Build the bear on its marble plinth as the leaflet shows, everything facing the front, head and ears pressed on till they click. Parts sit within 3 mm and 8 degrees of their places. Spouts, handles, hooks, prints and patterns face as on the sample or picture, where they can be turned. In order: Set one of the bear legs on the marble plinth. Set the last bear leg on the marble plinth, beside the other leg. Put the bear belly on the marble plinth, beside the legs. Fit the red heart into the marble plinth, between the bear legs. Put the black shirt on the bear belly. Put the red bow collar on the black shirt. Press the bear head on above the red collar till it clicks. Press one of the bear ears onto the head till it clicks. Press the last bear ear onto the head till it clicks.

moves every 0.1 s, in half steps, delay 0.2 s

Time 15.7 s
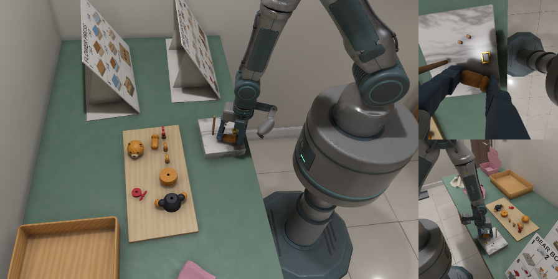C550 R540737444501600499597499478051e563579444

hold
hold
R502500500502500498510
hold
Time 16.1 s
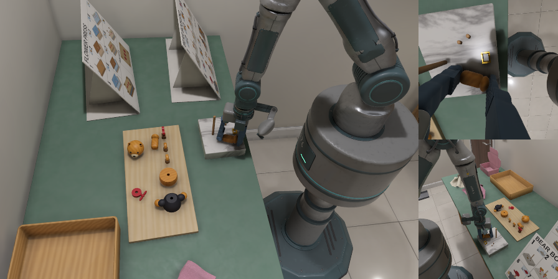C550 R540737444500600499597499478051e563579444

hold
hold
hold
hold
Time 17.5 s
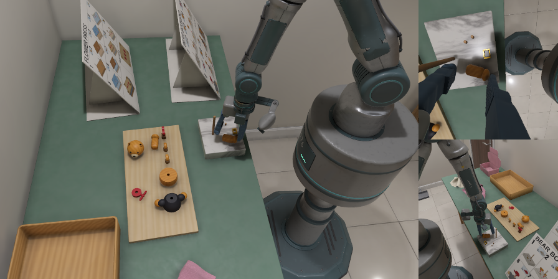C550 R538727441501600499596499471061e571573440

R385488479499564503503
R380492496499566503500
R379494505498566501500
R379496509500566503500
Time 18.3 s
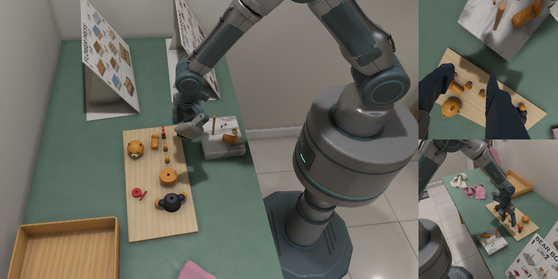C550 R492724436500600500541500409064e554589439

R415516500501544502500
R445522501502528502500
R474518500500512502500
R492510500500504504500
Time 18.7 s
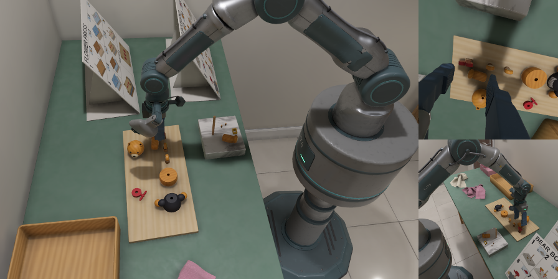C550 R472727436501600501506501400064e544601438

hold
hold
hold
hold
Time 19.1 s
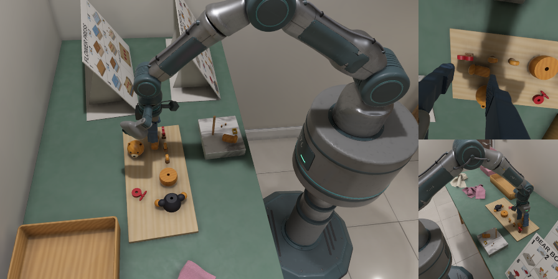C550 R470729437499600501502501400064e544602438

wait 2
R502498498500498498500
R502502496
R504508494498496498500
R504514494498496498500
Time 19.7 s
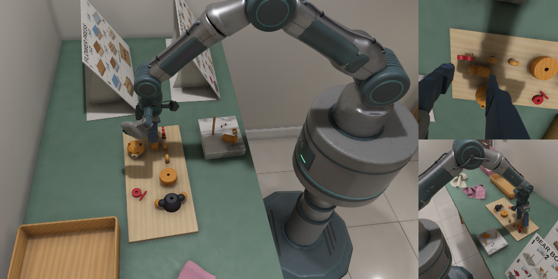C550 R470730436500600501504501400064e543603438

R502522494
R502530496500498498500
R502534498
R502536500
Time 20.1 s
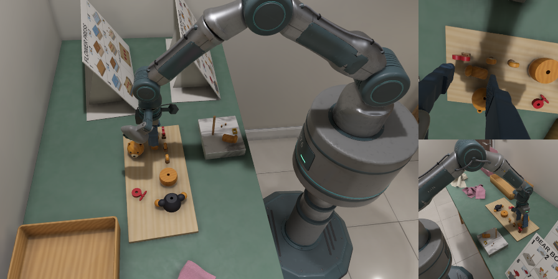C550 R470734435502600500506500400064e541606438

R502530500
R502524500
R502514502
R502508504
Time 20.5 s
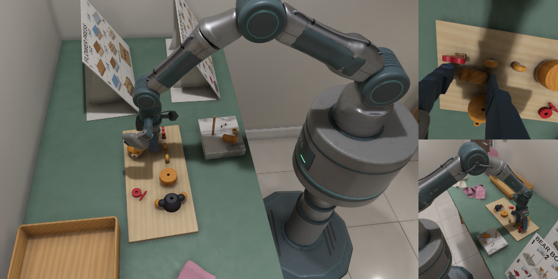C550 R470741435502600500506500400064e539611438

R502504504
hold
hold
R502496498500500500460
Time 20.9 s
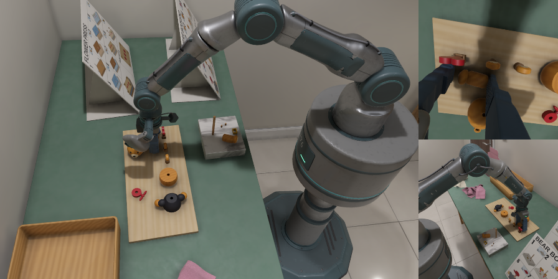C550 R470743436502600500506500400064e538612438

R502496498500500500460
R502496500500500500460
R502498500500500500460
R502498500500500500490
R502498500500500500490
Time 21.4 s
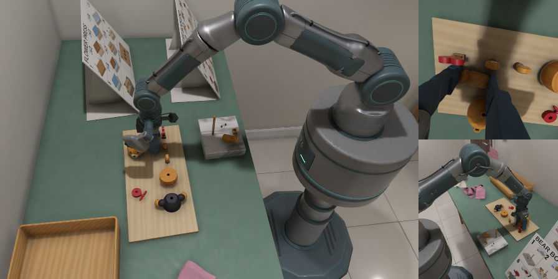C550 R470743436502600500506500400051e538612438

R502498500498500500490
hold
hold
hold
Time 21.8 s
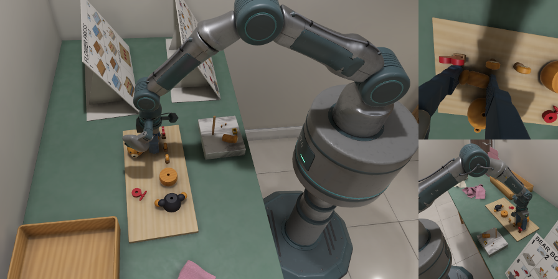C550 R470742436502600500506500400051e538612438

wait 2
R502482500
R504460500
R506426502500502502500
R510402507
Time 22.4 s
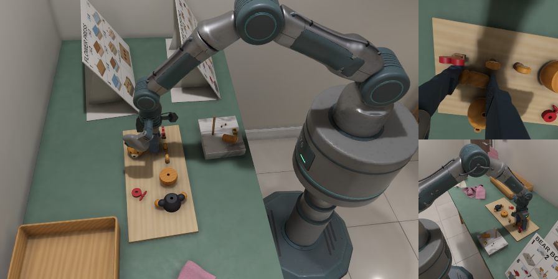C550 R470741436502600500506499400051e539610438

R519390517500506500500
R529396527500510498500
R542418542500514498500
R553444553500518498500
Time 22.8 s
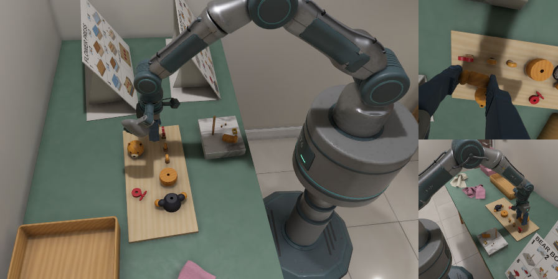C550 R472722438501600500503499400051e548596440

R569474565500522498500
R579494573500526500500
R587512577502528500500
R591518574502528500500
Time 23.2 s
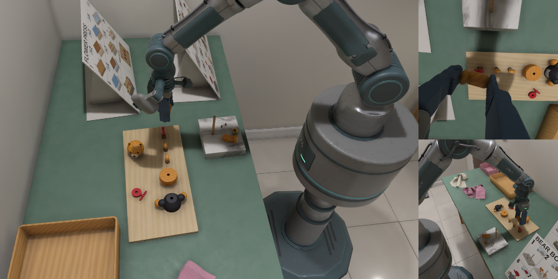C550 R484713449501600499490499401051e557585447

R596522567502530498500
R598522559500532500500
R596524543500536500500
R586524526500538500500
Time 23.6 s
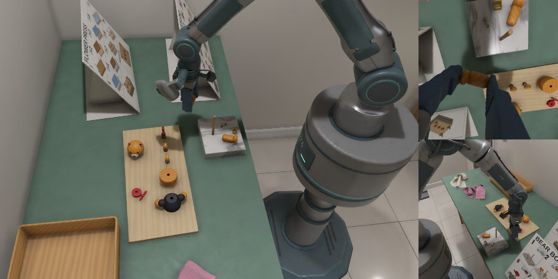C550 R502717463501600499469499405051e564579454

R570524506501540497500
R555524493502540499500
R542526481502540499500
R536526474500538500500
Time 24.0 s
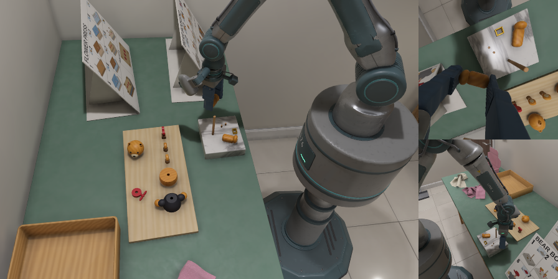C550 R518722468501600498445499416051e568577456

R527530470500536500500
R522532471500534500500
R515532475500526500500
R508528484499516502500
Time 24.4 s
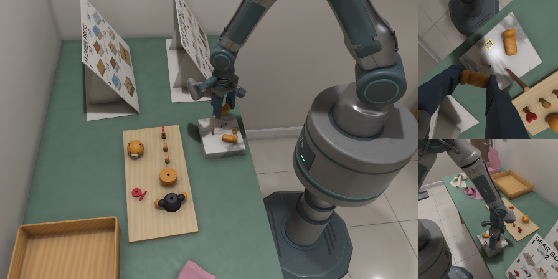C550 R524728463501600499425500433051e565579454

R504516491
R504504495500502500500
hold
hold
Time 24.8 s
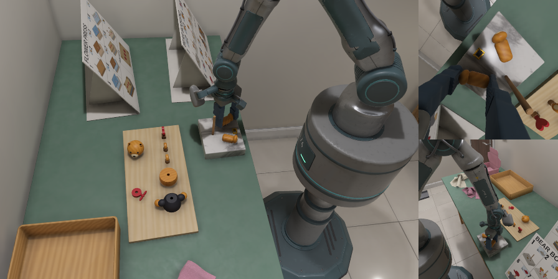C550 R525733460500600499419499441051e563581454

hold
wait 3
R500498500
R500500500498500499500
R499500502
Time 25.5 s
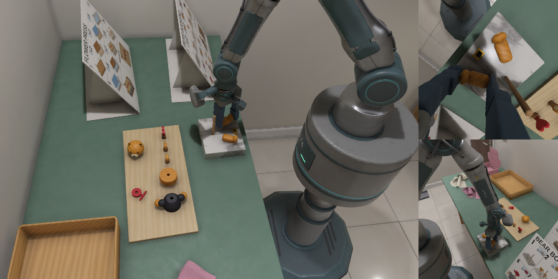C550 R525733460500600499419500442051e562581454

R500502500
R500504500501502498500
R501508498
R501508498
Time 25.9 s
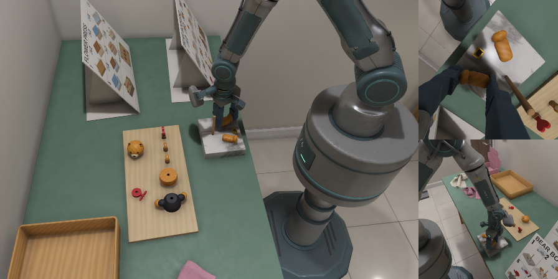C550 R525734460501600498419500442051e561582454

R501510498
R500512500
R500508500
hold
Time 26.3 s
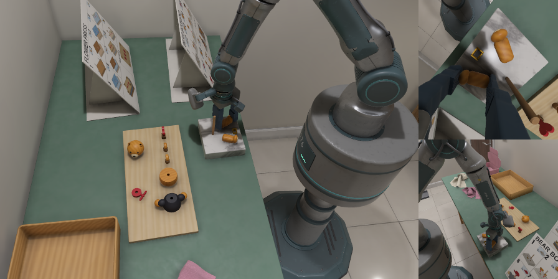C550 R525736460502600498418501442051e560583454

hold
R500502500499500502510
hold
hold
hold
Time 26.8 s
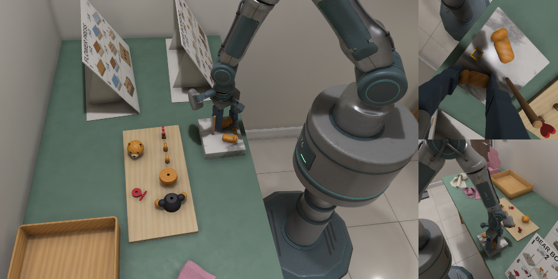C550 R525737460502600499418501442054e560584454

hold
hold
R503496500
R501494498
R501484498
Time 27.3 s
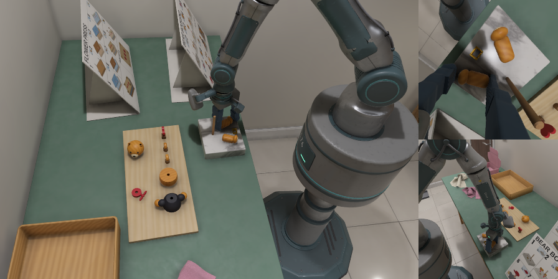C550 R525737460501600498418500442061e559584455

R501472498
R500464500500498500500
R500466503500496500500
R485472514503492500500
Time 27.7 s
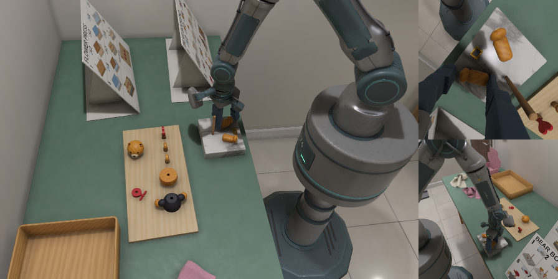C550 R525734460501600498418500442061e562581454

R463478528503488500500
R439484525502484501500
R427488506500484500500
R421490476502484501500
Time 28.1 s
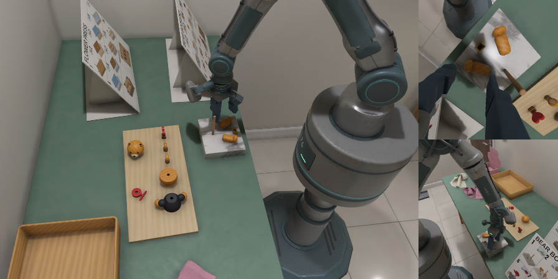C550 R520729464502600499422501437061e563581455

R417490443501486501500
R421488418501486501508
R427488403501488501500
R436490398500490503500
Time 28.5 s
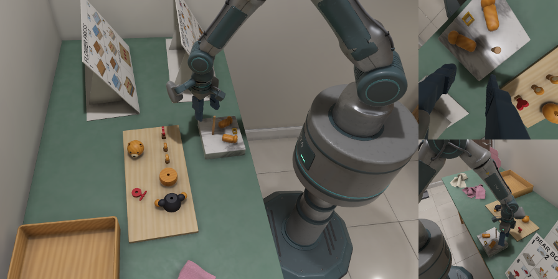C550 R503727457502600500429501429061e557585449

R443492395499490501500
R450494392499492501500
R455494389498492501500
R461496384500494503500
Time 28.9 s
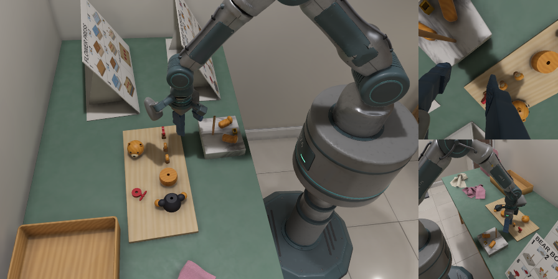C550 R490726437502600501435502424069e553590437

R468498384500494503500
R476504389498492501500
R483508399498490501500
R489514423498488501500
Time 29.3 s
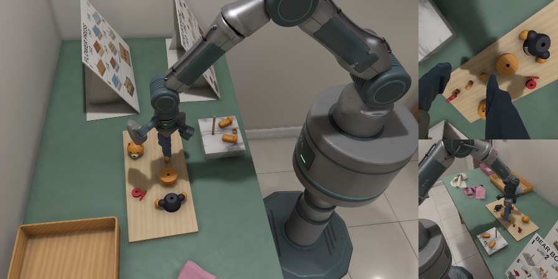C550 R482726414501600502438502421069e550596425

R495516452500488503500
R499514481498492501500
R501506497498496501500
hold
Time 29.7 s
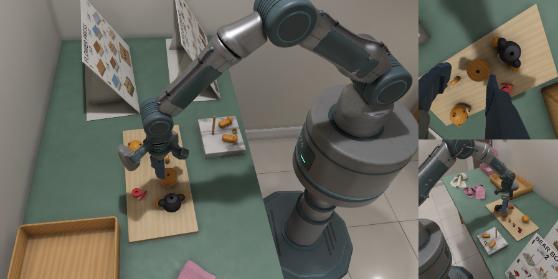C550 R480729400500600502445502417069e548600418

hold
R503496501500500500500
hold
hold
